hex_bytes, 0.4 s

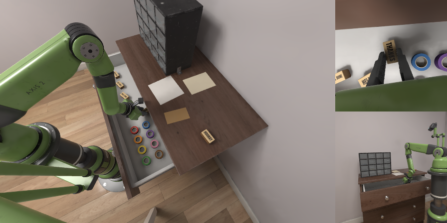R -136 668 342, 43 84 34, 62 0 -79, 28. Camera 698, 0 89 46, 100 0 0

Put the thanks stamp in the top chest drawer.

7C480385D800800800992
